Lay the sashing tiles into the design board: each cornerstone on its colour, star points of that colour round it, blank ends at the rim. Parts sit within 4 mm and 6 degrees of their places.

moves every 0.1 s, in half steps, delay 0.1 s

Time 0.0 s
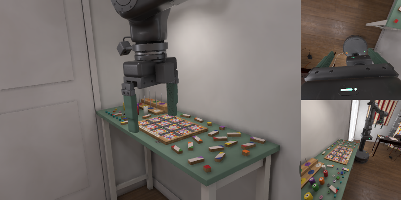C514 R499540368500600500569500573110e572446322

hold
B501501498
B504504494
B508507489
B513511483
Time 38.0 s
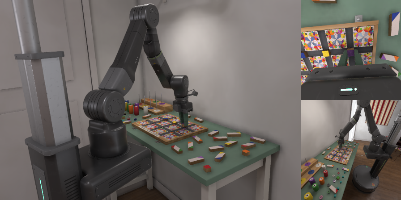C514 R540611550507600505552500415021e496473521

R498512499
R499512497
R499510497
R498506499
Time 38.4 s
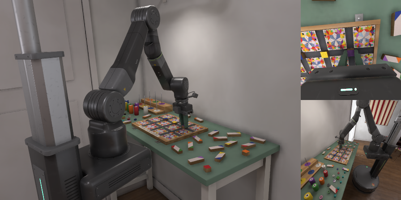C514 R540613550507600505552500415021e497474522

R498504499
hold
hold
R498500499499500502513
hold
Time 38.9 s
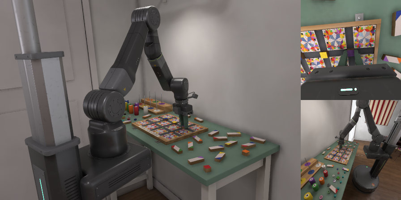C514 R539614550507600504552500415021e497475523

hold
hold
hold
hold
R502492497
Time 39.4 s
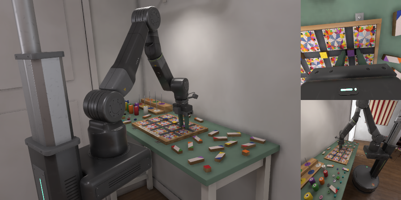C514 R539614550506600504552500415034e497475523

R503482495501500498500
R510474483
R521472464500500500500
R538478436499500502500
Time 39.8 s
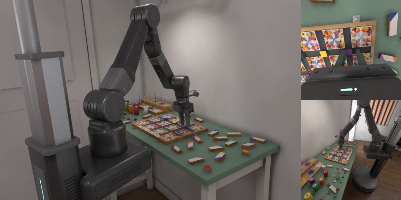C514 R543609544507600504553500415034e497472518

R554488413498500503500
R564496399498502503500
R569500390
R570500386497502501500
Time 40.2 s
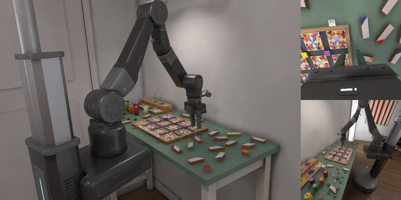C514 R556608526505600504552501415034e507471507

R571498384496502502500
R573498385
R571500387498500503500
R570500386496500502500
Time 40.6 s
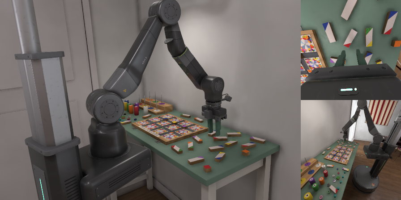C514 R572608501502600502551501414034e518473494

R570500386496502502500
R565502394
R557506408497500501500
R543508430497500501500
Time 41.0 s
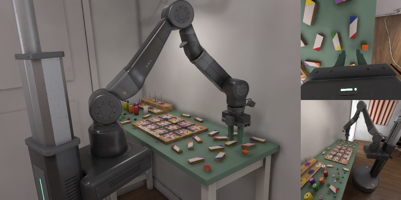C514 R587609478500600501551501414034e528478481

R526506455
R513504478
hold
R498498499
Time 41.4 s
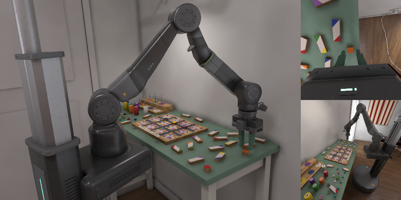C514 R591610472500600500551500414034e531481478

hold
hold
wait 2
R496498502
hold
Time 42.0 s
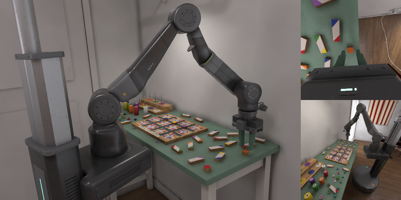C514 R591610472500600500551500414034e531481478

hold
hold
R497518501
R497536501
R498530499
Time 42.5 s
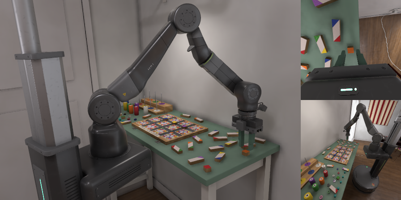C514 R591613472500600500551500414034e533483479

R498512499500500500466
hold
hold
hold
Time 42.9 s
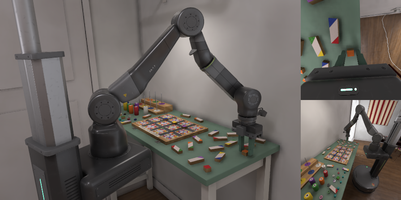C514 R591616472500600500551500414021e534484479

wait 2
R496496502
R488486509
R477474519
R459460538
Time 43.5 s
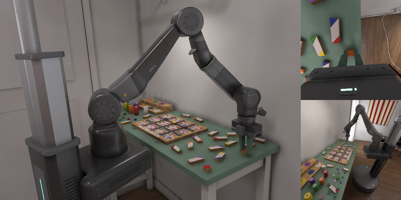C514 R590614474500600500550500414021e532482480

R440450558
R421458574
R411476584
R408492590
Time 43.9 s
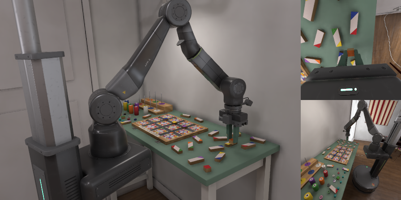C514 R573606489500600500551500414021e519472487

R407498591502498501500
R405498590
R405498590
R405500590
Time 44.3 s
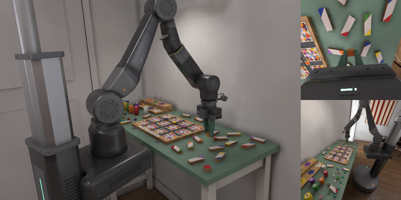C514 R555605506500600500551500414021e507467498

R405500590
R405504590499498502500
R409510588
R419518578502498501500
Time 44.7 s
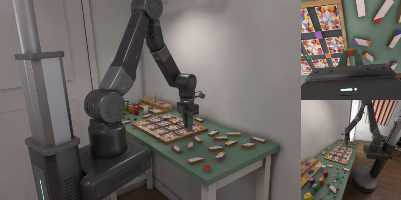C514 R535606525500600499552499415021e494465510

R433520567
R452516546
R470510527
R487504511
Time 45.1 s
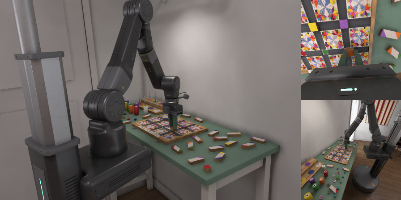C514 R522610538500600500552500415021e488467518

hold
hold
hold
hold
hold
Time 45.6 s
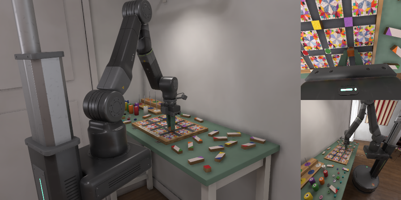C514 R521610539500600500552500415021e488467518

R501500498
R502500497
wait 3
R498498499
hold
hold
